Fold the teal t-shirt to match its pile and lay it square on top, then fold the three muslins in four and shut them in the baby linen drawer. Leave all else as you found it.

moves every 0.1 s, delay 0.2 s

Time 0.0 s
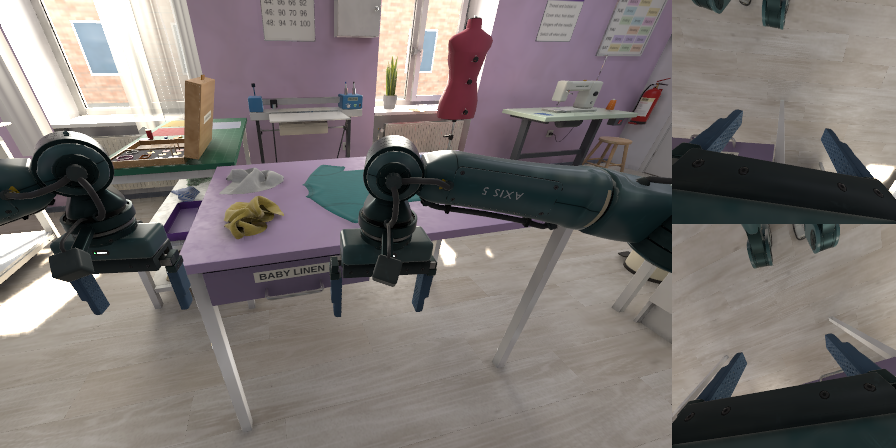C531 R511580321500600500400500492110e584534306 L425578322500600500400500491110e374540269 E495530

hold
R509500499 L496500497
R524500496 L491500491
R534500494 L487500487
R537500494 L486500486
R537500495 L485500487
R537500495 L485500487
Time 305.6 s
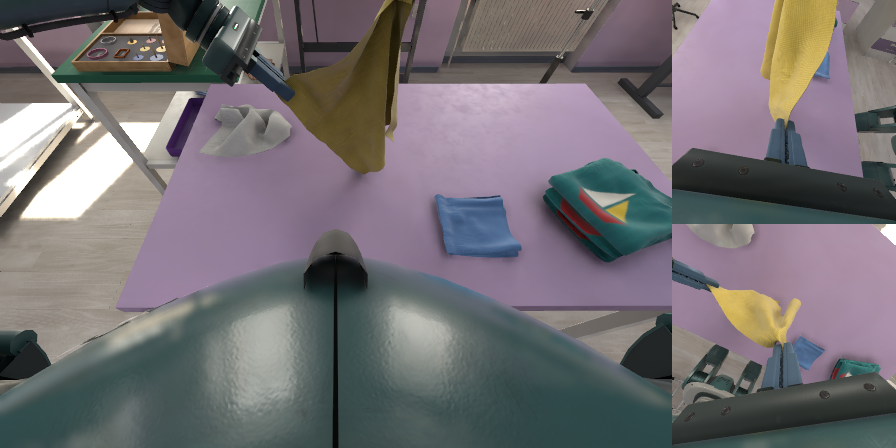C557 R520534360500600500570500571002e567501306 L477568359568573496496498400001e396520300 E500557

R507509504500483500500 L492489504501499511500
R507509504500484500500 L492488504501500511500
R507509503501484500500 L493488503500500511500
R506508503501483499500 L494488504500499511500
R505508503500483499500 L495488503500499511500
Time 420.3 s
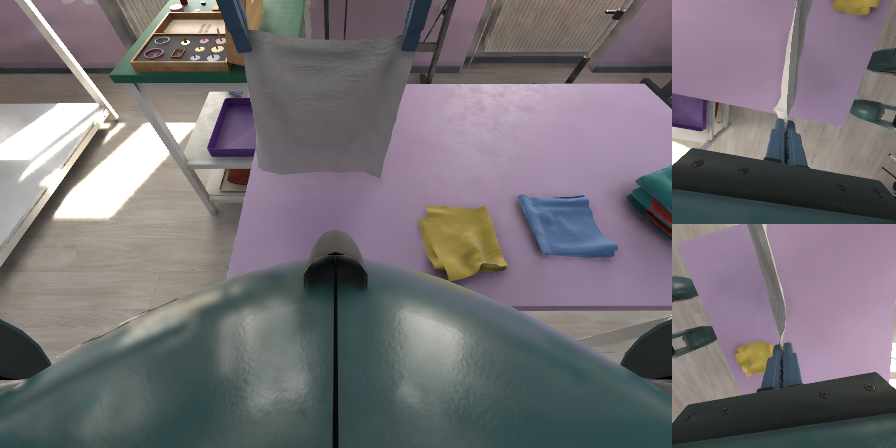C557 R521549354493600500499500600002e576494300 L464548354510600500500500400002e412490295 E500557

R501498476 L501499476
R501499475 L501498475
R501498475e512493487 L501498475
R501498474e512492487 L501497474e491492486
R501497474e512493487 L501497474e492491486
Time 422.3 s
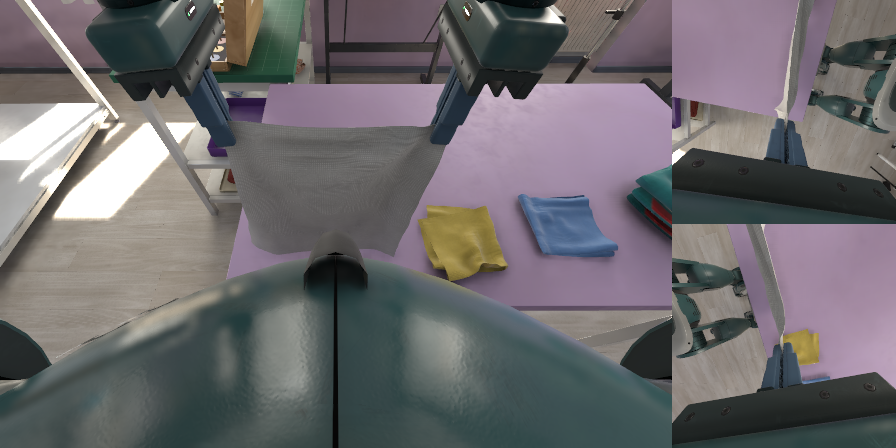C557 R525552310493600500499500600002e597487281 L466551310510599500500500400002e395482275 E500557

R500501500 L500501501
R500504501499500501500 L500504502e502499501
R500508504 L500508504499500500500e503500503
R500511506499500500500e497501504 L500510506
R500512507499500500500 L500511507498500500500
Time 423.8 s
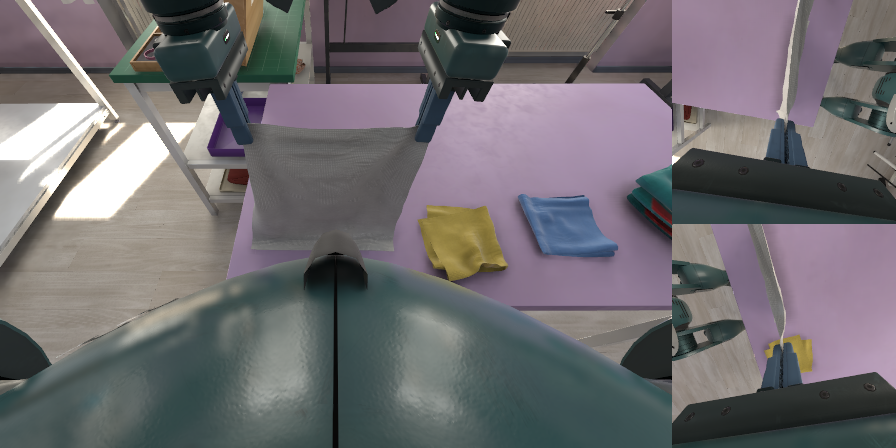C557 R524562324492599494499506600002e593493290 L467561324510599494500494400002e400487285 E500557

R500509520499500500500 L499508520
R500509520499500500500e489505510 L500509521499500500500
R500509521499500500500 L500510521498500500500
R500509521499500500500 L500510521
R501511520498500500500 L500510521499500500500
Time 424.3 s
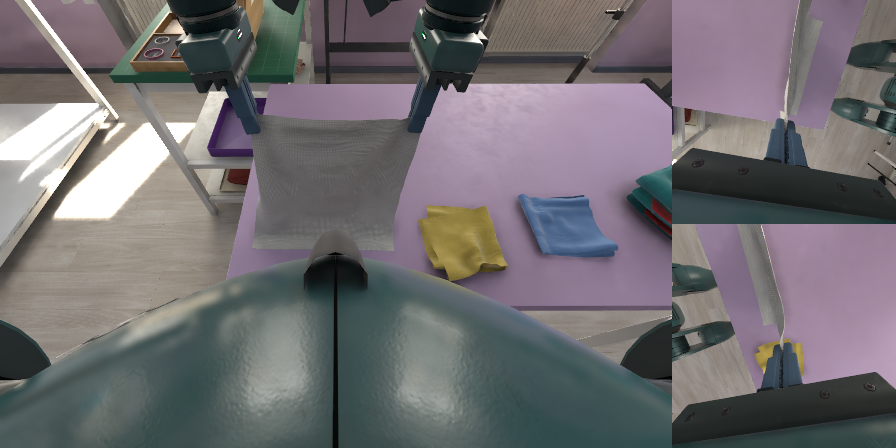C557 R524566334492599492499508600002e589497295 L466566334510599492500492400002e404491291 E500557

R500511520 L500511520499500500500
R500511520 L500511520
R500512520 L499512520
R500512520 L499512520
R500513520 L500513519
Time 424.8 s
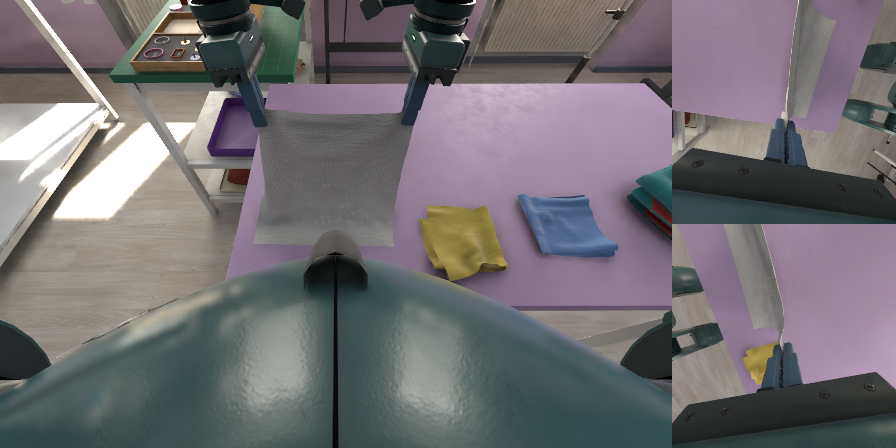C557 R524572345492599490499510599002e584502300 L466571345510599489500489401002e409497298 E500557

R500513519500500499500 L500513519
R501513518 L500513518
R500513518 L499513518e507517510
R500513517 L500513517e507518510
R500514516 L500513517
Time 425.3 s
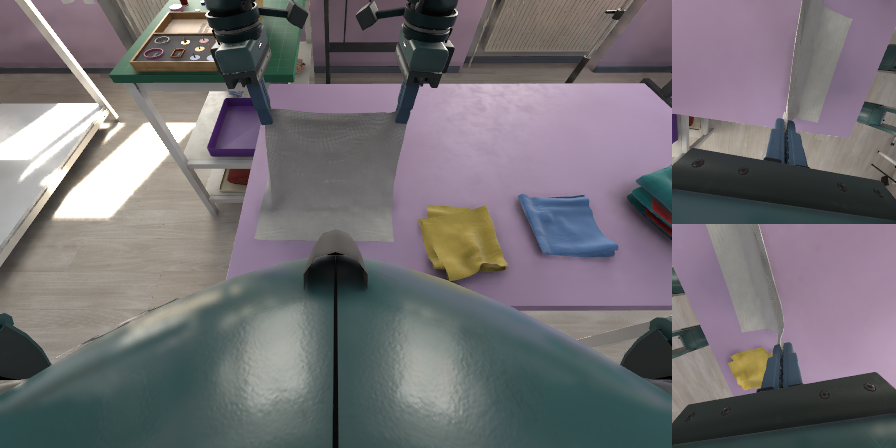C557 R524579355493599489499511599002e578508306 L466578354510599490500490401002e413503303 E500557

R500513516 L500513516
R500513515 L500513514
R500512514 L500513514
R500512513 L500513513
R500513513 L500513513
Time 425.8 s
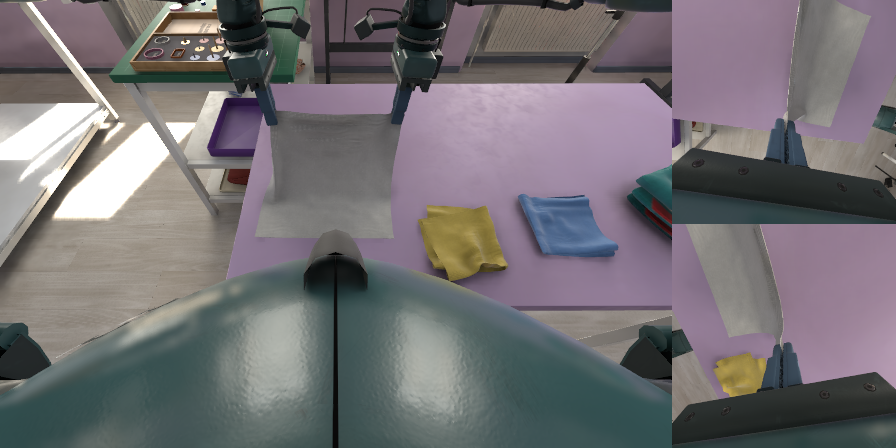C557 R524586363493599489499511599002e572514309 L466585363510599490500489401002e418512308 E500557

R500512512 L499511512
R500511511 L500511511
R500510510 L500511510
R500510509 L500510509
R500509508 L500509508
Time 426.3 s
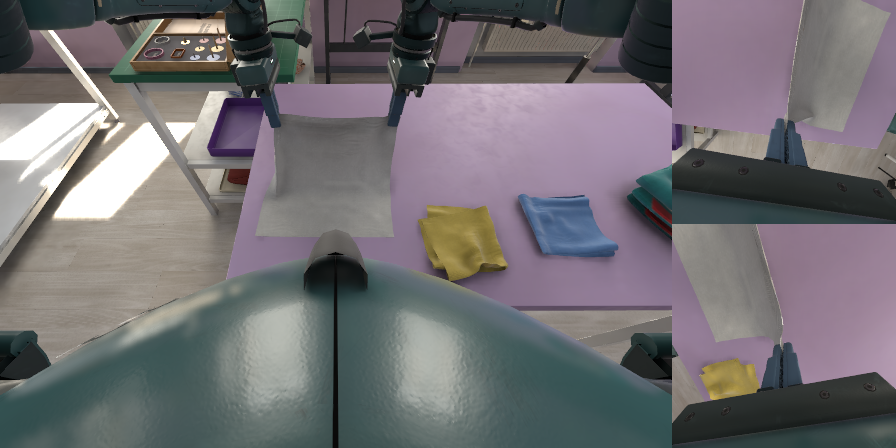C557 R524592369493599489499511599002e567520312 L466591369510599490499490401002e423518311 E500557

R500508507 L500507507
L500505504
hold
hold
hold
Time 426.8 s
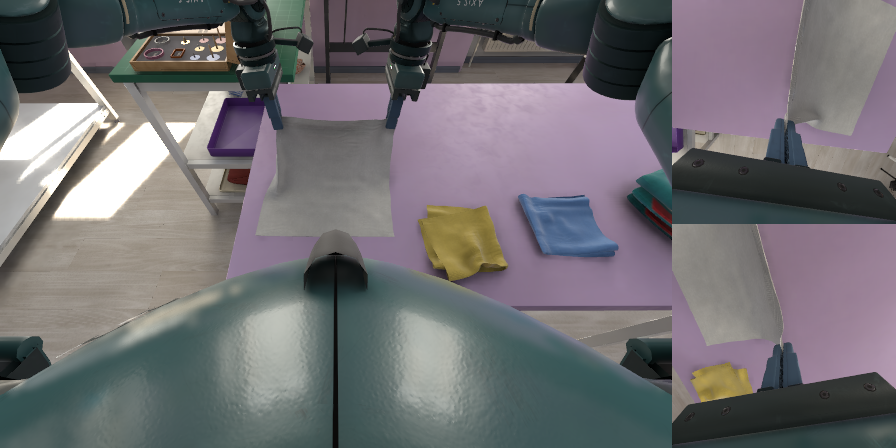C557 R524596373493599489499511599002e563525313 L466595372510599490499490401002e427523312 E500557

hold
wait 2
R500500497502500500500 L499500497502500500500
R500500493504500500500 L499500493504499500500
R500500490506501500500e518482494 L499500490506499500500
R500500488506501500500e517483494 L500500487506499500500
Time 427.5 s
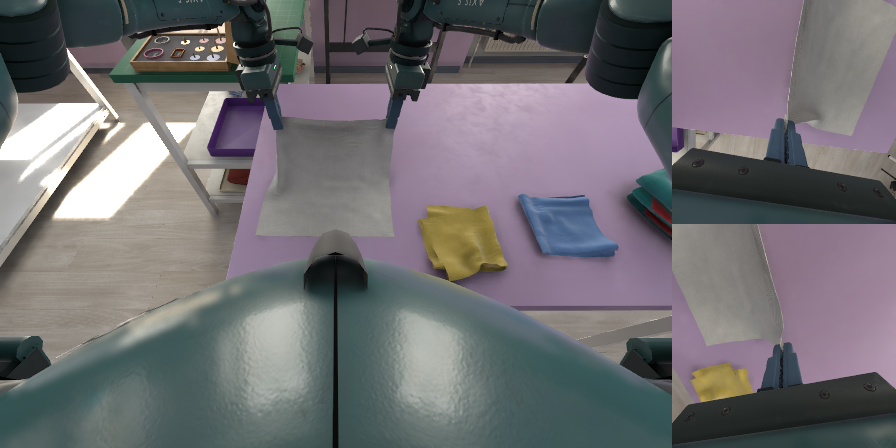C557 R524595373493599490499510599002e564524313 L466595372510599490499490401002e426522312 E500557

R500500486505500500500 L499501486505500500500
R499501484505500500500 L499501485505500500500
R499501484506500500500 L499501484505500500500e481492492
R499501483506500500500 L499501483506500500500e481493492
R499501483505501500500 L499502483506500500500
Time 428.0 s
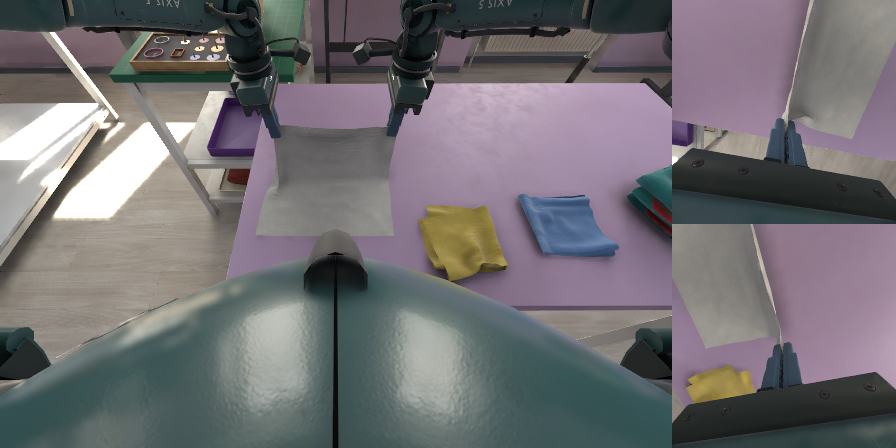C557 R524595366493600501499499600002e573516310 L466595366510599501501501400002e416515309 E500557

R499502482505501500500 L500502483505500500500
R500503481505500500500e514493493 L499503481505500500500e485494491
R500504481506500500500e516498493 L499503481506500500500e483498492
R499504481506500501500e515498493 L499504480506499500500e484499492
R499504481505500501500e513499494 L499504481505499500500e486500493
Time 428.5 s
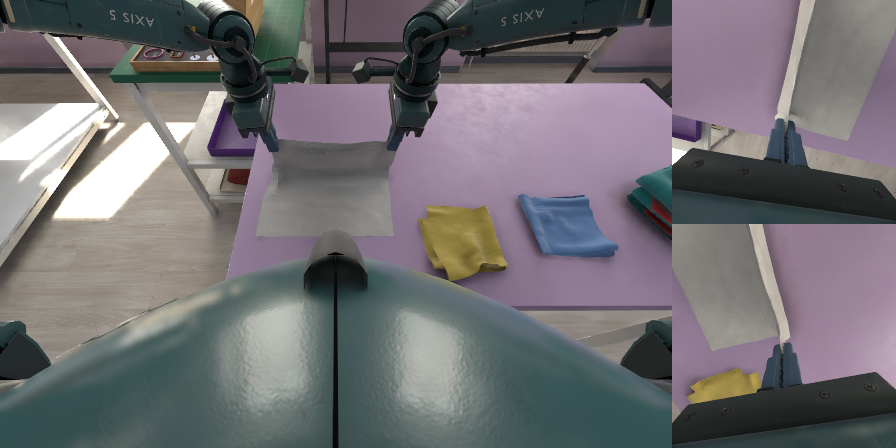C557 R524597356493599511500489599002e580511306 L465596357510599511501511401002e408511304 E500557

R500505480505500500500e513502495 L499506480505500500500e486503493
R500506480506501500500e511503495 L500506481506500500500e488503494
R500508480506501500500e511505496 L500508480506500500500e488505494
R500508481506500500500e511508497 L499507481506500500500e488508495
R500509481505500500500e508507498 L499509481505500500500e490508496
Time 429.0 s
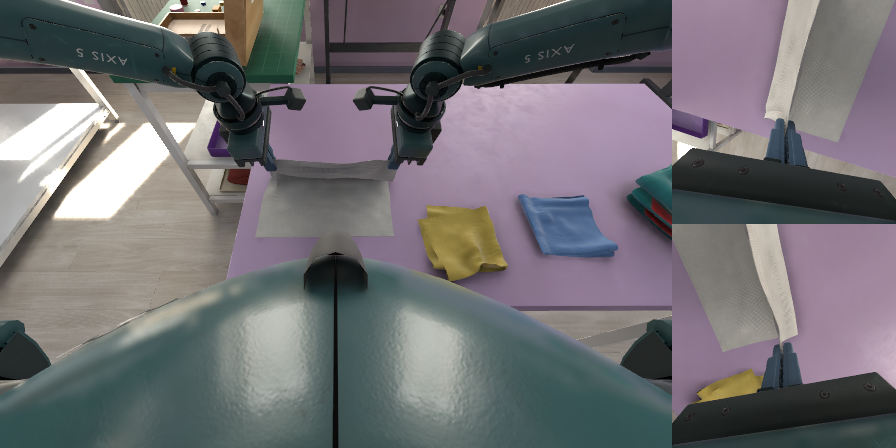C557 R524599346493597521500479598002e587511303 L465599346510597521502521402002e400512300 E500557

R500509481506500500500e505504499 L500510482505499500500e494507497
R500510482506500500500e503505500 L500511483506499501500e493511498
R500511483505500500500e505512500 L500511484506500501500e492516499
R500512485505500500500e507519501 L500512485506500500500e493516499
R500512486506501500500e506518501 L500512486506500500500
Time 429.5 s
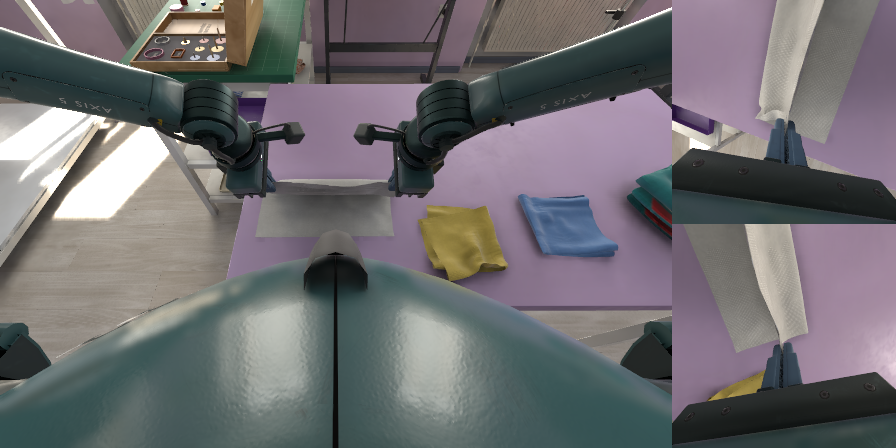C557 R524604336492594532501468595002e591514302 L465603337510594532502532405002e395516299 E500557

R500513488506501500500 L500512488505500500500
R500514489506500500500 L500513489505500500500
R500513491506500500500 L500513491506499500500
R501513492506500499500 L499514492506499500500
R500512493506500499500 L500513494506500500500
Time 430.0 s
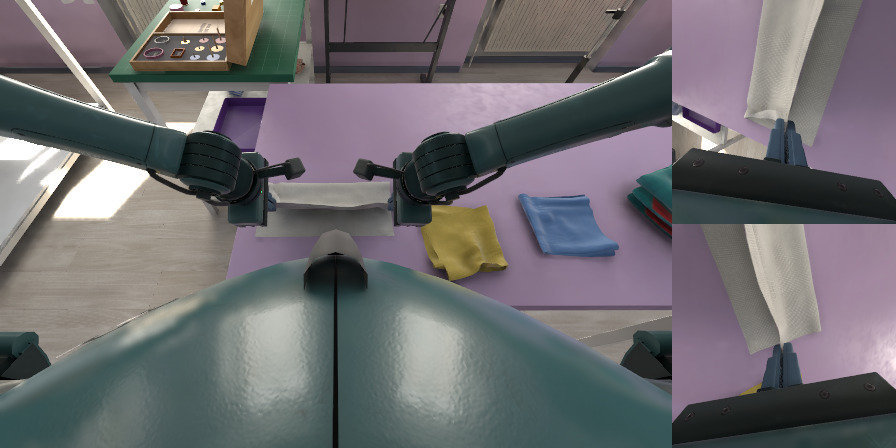C557 R524610329492591541501459591002e593522303 L465609330510591541502541409002e393523299 E500557

R500512494506500500500 L499512495506500500500
R500511495506500500500 L500510495506500500500
R500509496505500500500 L500508496505499500500
R500505498 L500505498e500511501
L500503499501500500500
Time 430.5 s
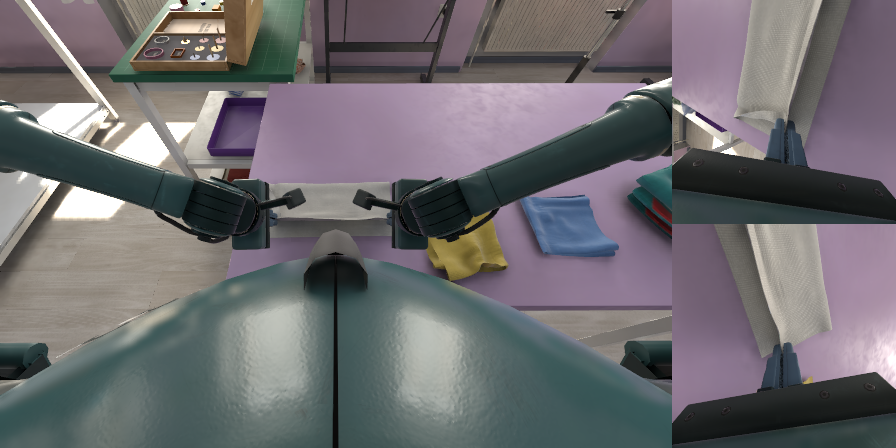C557 R524616326493586551501449586002e592529304 L465616326510586551503550414002e393531300 E500557

hold
hold
hold
R500500500501500500500
hold
R500500498 L500499499
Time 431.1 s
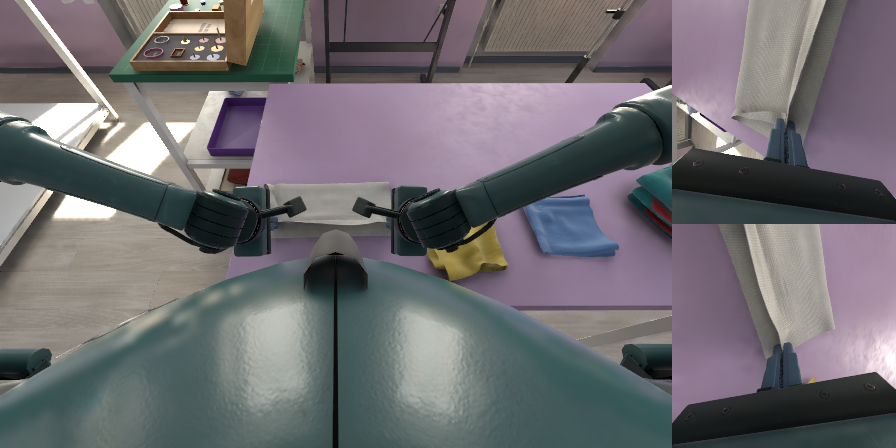C557 R524617325493585552501447585002e591531304 L465617326510584553503553415002e393534299 E500557

R500500497500501500530 L500499497500500501530
R500499498 L500498498
R500497500 L500497500
R500495502499500500500 L500496502499500500500
R500495502497500500500 L500495502497500500500
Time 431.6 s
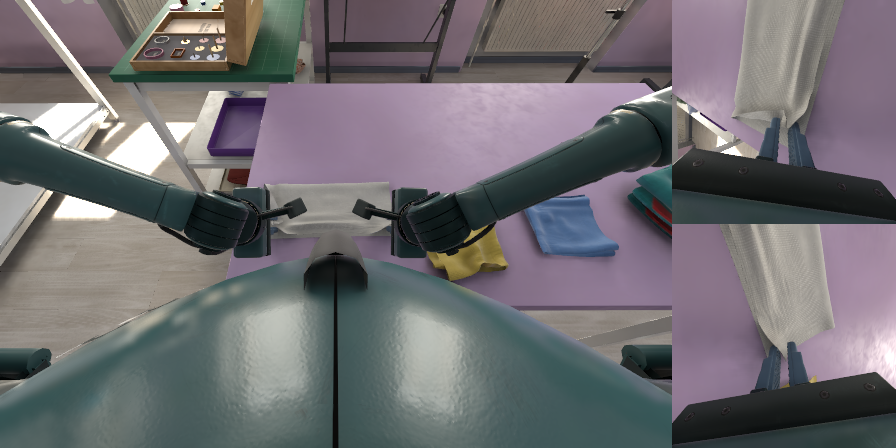C557 R524617324493584553502447585016e591532304 L465617325509585553503553415017e393534300 E500557

R500496500494500500500e501489499 L500496500494501500500
R500498496491500500500e501488499 L500498496492501500500
R500499492490499500500e500487499 L501499492490501499500
R500500489489499500500e500489499 L501499489488500499500
R500500487488500500500e502493498 L500500487488500500500
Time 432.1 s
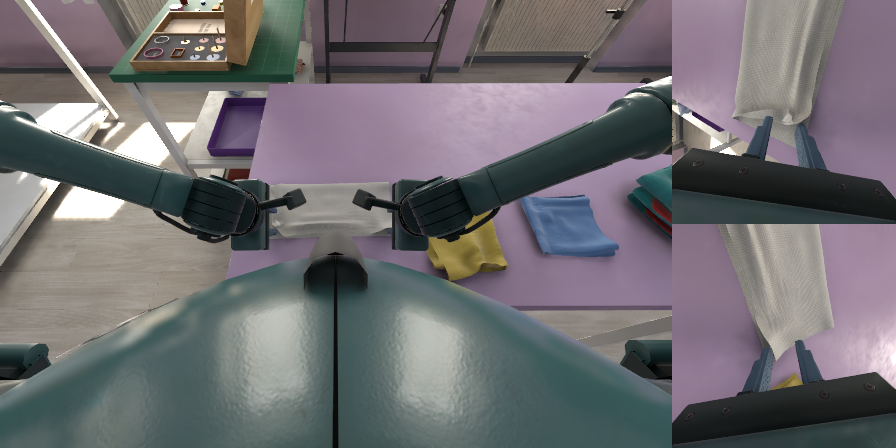C557 R524615324493588546502454589032e592528304 L465615325509588546502546411032e393530299 E500557

R499500486487500500500e503495498 L500500486488501500500
R500500486488499500500e502495498 L500500485488501500500
R500498486488499500500e500492499 L501498486488501500500
R500499485489500500500 L500499485488501500500
R500499486490500500500 L500498486489501500500
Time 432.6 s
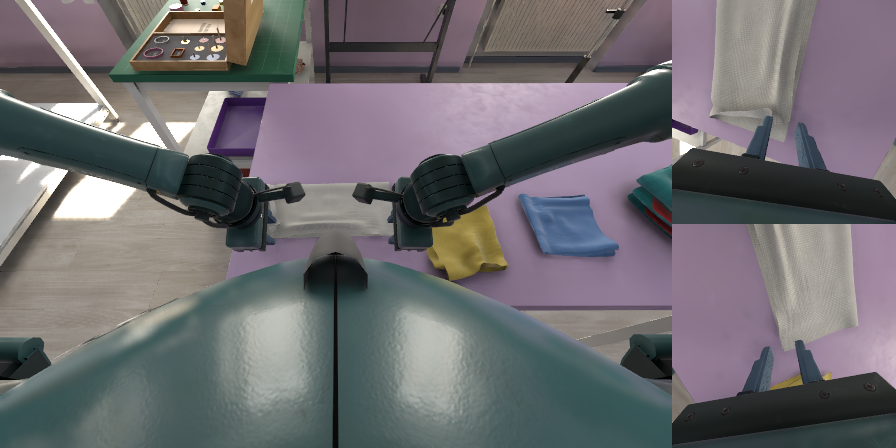C557 R524615318493596527501473596032e592524303 L465615318510596527502527404032e393526298 E500557

R500497487491500500500 L500496488491500500500
R500494489492500500500 L500494489493500500500
R500490491493500500500 L500491490494500500500
R500487493494500500500 L500488492494501500500
R500484496495499500500 L500485496495501500500
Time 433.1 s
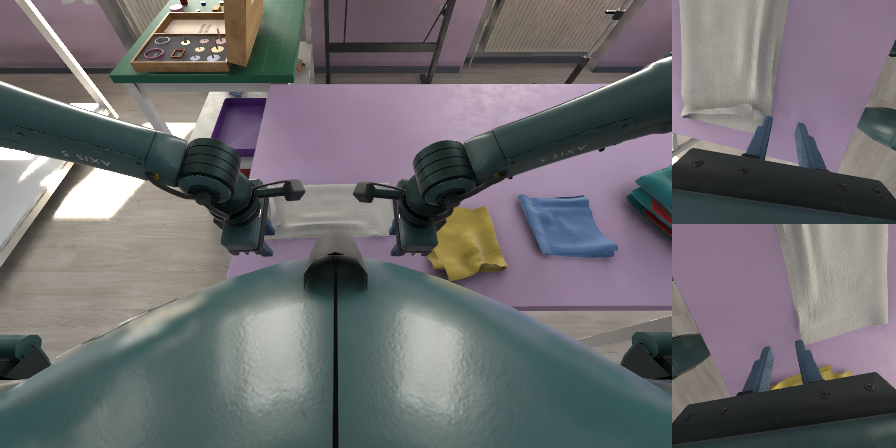C557 R524614311493599511501489599032e593522302 L465614312510599510501510401032e392524298 E500557

R500483500495500500530 L500482501495500500476
R500486502497503500500 L501485502497503500500
R500490504499506500500 L501491503499507501500
R500493505499510499500e498493499 L501494503501512501500e504493502
R500492507499514499500e497493500 L501494505502516502500
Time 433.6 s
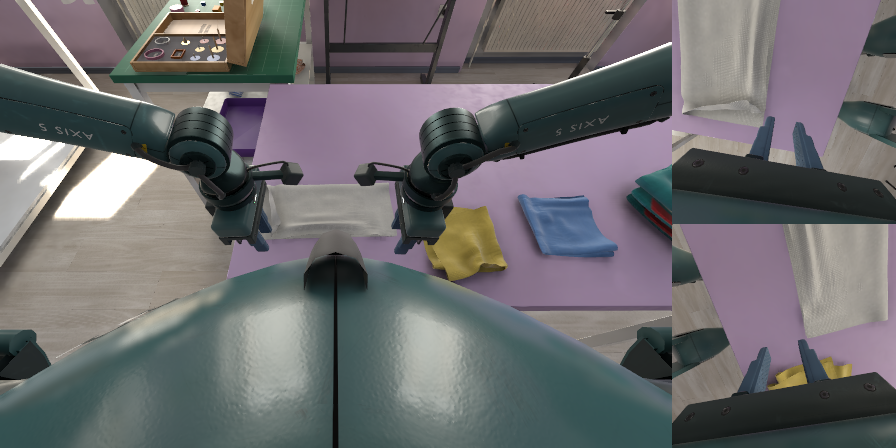C557 R524606309493600501502499600044e595518301 L465606310510599500499501400022e391521296 E500557

R500492509499515499500e497494500 L501493507502518502500
R501491512500516499500 L502493509501519502500
R501491515500516499500 L502494510501519502500
R501491517500516499500 L503495512502518502500
R501491520499516499500 L503496514502518502500
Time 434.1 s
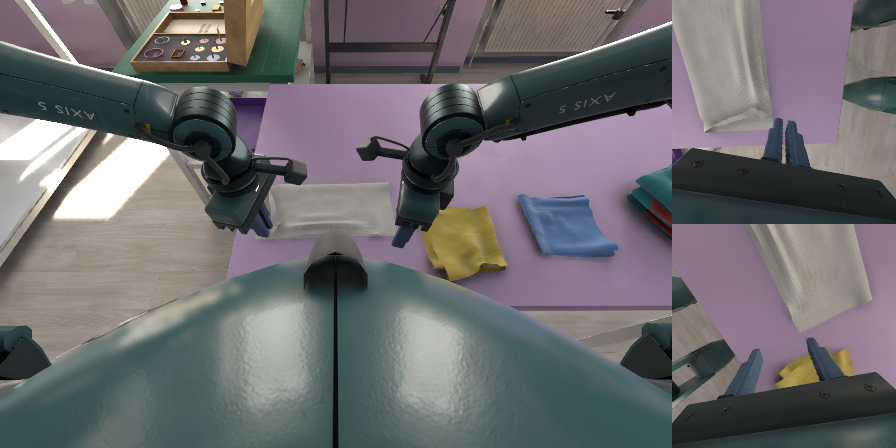C557 R524602313495600501525500597062e594515300 L465602313507600500471502404006e394517298 E500557

R501492522499516499500 L504497516502519502500
R501493525500516500500 L504499517502519502500
R501494526500516499500 L504500517502519502500
R501495526499516499500 L504501517501518501500
R501496527499516499500 L504502516501518501500e510500506
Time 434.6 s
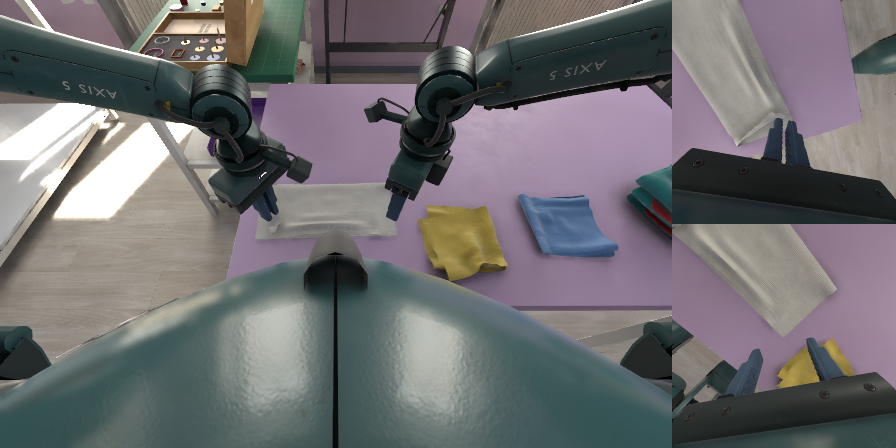C557 R524598324497600501552500586062e592514301 L467600320504600502441503419006e398517300 E500557

R501498526500516499500 L503503516502519502500
R501499524500515499500 L503504515502519502500
R500500522500515499500 L502505513502518502500
R500501520500516499500 L502505511502518502500
R500501517500514499500e490499504 L502504509502516501500
